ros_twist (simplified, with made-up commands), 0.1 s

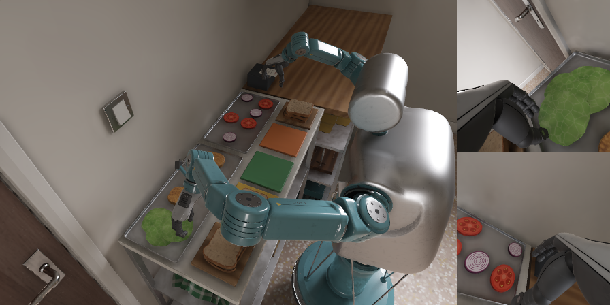R 558 -386 145, 0 0 -100, 94 -33 0, 78, tips 15 0 124, 21 93 126, 4 94 125. L 568 351 44, 0 0 -100, 1 -100 0, 31, tips 15 -24 124, 21 -70 125, 4 -70 125. Base. Camera 198 718 864, 34 -62 -71, -90 -44 -4

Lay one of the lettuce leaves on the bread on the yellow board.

right_twist: {linear: {x: 0.000, y: 0.000, z: 0.000}, angular: {x: 0.00, y: 0.00, z: 0.00}}
right_gripper: {position: 0.079}
right_thumb: {thumb_x: 0.000, thumb_y: 0.000, thumb_z: 0.000}
right_index: {index_x: 0.000, index_y: 0.000, index_z: 0.000}
right_middle: {middle_x: 0.000, middle_y: 0.000, middle_z: 0.000}
left_twist: {linear: {x: 0.013, y: 0.004, z: -0.049}, angular: {x: 0.00, y: 0.00, z: 0.00}}
left_gripper: {position: 0.032}
left_thumb: {thumb_x: 0.000, thumb_y: 0.000, thumb_z: 0.000}
left_index: {index_x: 0.000, index_y: 0.000, index_z: 0.000}
left_middle: {middle_x: 0.000, middle_y: 0.000, middle_z: 0.000}
cmd_vel: {linear: {x: 0.000, y: 0.000}, angular: {z: 0.00}}
